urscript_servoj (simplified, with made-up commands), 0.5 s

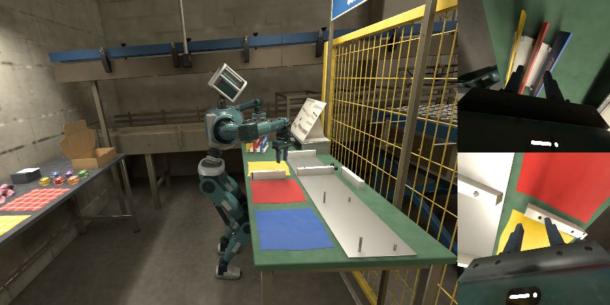R joints 118 70 -114 126 101 -87 -74, 350 -282 103, -2 2 -100, -80 -60 1, 44. L joints 104 92 -84 131 104 -105 -59, 287 362 154, -1 -1 -100, 98 -18 -1, 42. Torso joints 356. Base. Camera 117 -1523 559, -5 95 -30, 100 3 -7
right: servoj([2.0638, 1.2290, -1.9939, 2.2014, 1.7549, -1.5120, -1.2876])
right: rq_move(154)
left: servoj([1.8124, 1.5994, -1.4643, 2.2890, 1.8157, -1.8383, -1.0283])
left: rq_move(158)
set_torso([0.356])
set_base([0.000, 0.000, 0.0000])

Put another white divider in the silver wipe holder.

right: servoj([2.0397, 1.2896, -1.9396, 2.2966, 1.7458, -1.5492, -1.6084])
left: servoj([1.8095, 1.6009, -1.4672, 2.2901, 1.8121, -1.8344, -1.0298])
set_torso([0.357])
